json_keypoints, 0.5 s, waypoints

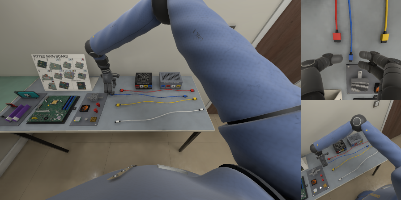R 728 302 857, -3 1 -100, -100 6 3, 41, tips 0 -33 159, 15 30 160, -15 31 160. Base. Camera 134 -1 1449, 63 -1 -77, -1 -100 0
{"arm": {"points": [731.2, 300.7, 977.4, 758.3, 300.1, 856.6, 697.8, 303.7, 858.2], "thumb": [0.0, -32.5, 158.9], "index": [15.2, 30.4, 160.2], "middle": [-15.2, 30.8, 160.0]}, "base": [0.0, 0.0, 0.000]}

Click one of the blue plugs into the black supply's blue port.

{"arm": {"points": [727.3, 304.3, 919.1, 745.7, 304.9, 798.5, 700.8, 305.7, 800.0], "thumb": [0.0, -24.9, 157.4], "index": [15.2, 23.1, 159.2], "middle": [-15.2, 23.5, 159.0]}}
